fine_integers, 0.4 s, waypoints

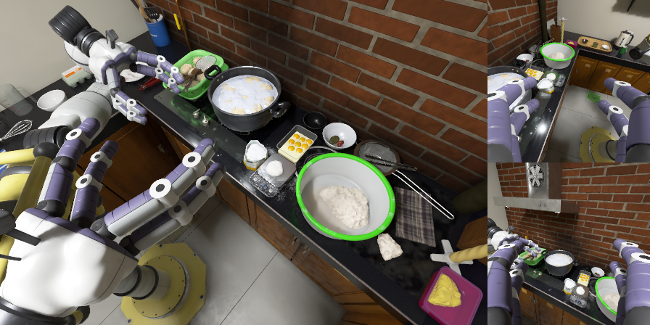R 495 53 584, 45 89 -7, 89 -44 10, 202, tips 29 -117 235, 29 116 235, -29 116 235, -29 -116 235. L 406 429 378, 67 -55 -50, -58 -81 11, 156, tips 30 94 235, 29 -87 235, -29 -87 235, -29 87 235. Camera 647 -190 892, 1 53 -85, 99 -12 -7
49460,5285,58368,-15759,-10841,-15625,20170,2949,-11660,23465,2948,11637,23472,-2948,11637,23472,-2948,-11636,23472,40574,42936,37837,23294,-6699,12907,15596,2951,9428,23497,2948,-8728,23478,-2948,-8728,23478,-2948,8725,23480

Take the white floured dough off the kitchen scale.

49426,5294,58359,-15744,-10858,-15604,20170,2949,-11659,23465,2948,11634,23473,-2948,11634,23473,-2948,-11634,23473,46333,40093,33780,25195,-7495,10946,12480,2951,7976,23493,2948,-6846,23473,-2948,-6845,23474,-2948,6844,23475
